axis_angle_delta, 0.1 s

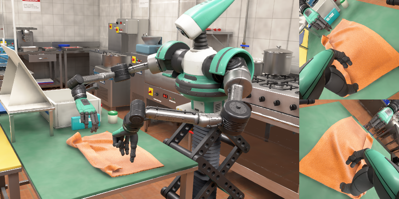R 524 -185 62, 1 0 -100, -13 99 0, 50, tips 15 15 125, 24 79 125, 6 80 126, -10 40 66, -21 39 59. L 516 167 62, 0 1 -100, 10 99 1, 50, tips 15 -14 124, 23 -79 125, 6 -79 125, -10 -40 66, -21 -39 59. Base. Camera 1044 1118 548, -53 -82 -24, -84 54 3

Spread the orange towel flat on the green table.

right position: -5.1 -1.0 0.2; rotation: -0.04 0.09 0.99 5.1; gripper: 5.0; thumb: 0.0 0.0 0.0; index: 0.0 0.0 0.1; middle: 0.0 0.1 0.0; ring: 0.0 0.0 0.0; little: 0.0 0.0 -0.1
left position: -5.1 0.4 0.3; rotation: -0.03 0.11 -0.99 4.8; gripper: 5.0; thumb: 0.0 0.0 0.0; index: 0.0 0.0 0.0; middle: 0.0 0.0 0.0; ring: 0.0 0.0 0.0; little: 0.1 0.0 0.0
base: 0.0 0.0 0.0
